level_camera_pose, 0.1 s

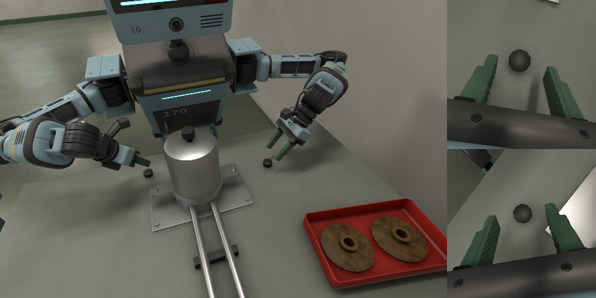R -291 477 511, 24 81 53, 91 0 -41, 54. L 147 508 566, -55 82 -16, -29 0 96, 54. Base. Camera 571, -3 65 76, 100 5 0
R427619378524581553591500459054 L537627392445582484471500596054 B500500500

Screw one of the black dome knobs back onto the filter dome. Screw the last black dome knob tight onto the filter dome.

R427626378523581553592500460054
